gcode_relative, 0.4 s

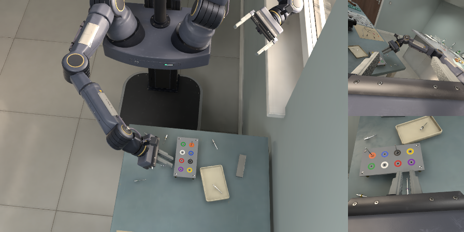R 641 108 48, 1 74 -67, 100 -2 -1, 14. L 272 345 319, 73 -68 -7, -60 -69 41, 110. Camera 1257 160 1396, -51 -3 -86, -10 100 2

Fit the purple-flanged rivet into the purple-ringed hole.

T1 G91 G1 X-0.2 Y-0.3 Z-22.9 A0.3 B-0.3 C-0.6 S14.3
T2 G91 G1 X0.0 Y0.1 Z0.0
